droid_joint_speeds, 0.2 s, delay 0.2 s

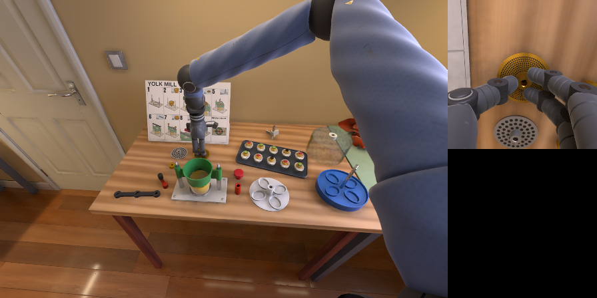R joints 111 15 -125 95 -60 17 -1, 793 -17 26, 0 -1 -100, -98 18 0, 9, tips 0 -17 177, 15 15 178, -15 12 179. Torso joints 657. Base. Camera 139 -17 619, 73 -12 -67, -17 -99 0

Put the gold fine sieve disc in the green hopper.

[0.07, 0.02, 0.04, 0.04, -0.05, 0.04, 0.01, 1.00, 0.000, -0.006, 0.002, 0.000, 0.000, 0.000, 0.000, 0.000, 0.000, 0.001, 0.000, 0.000, 0.00]
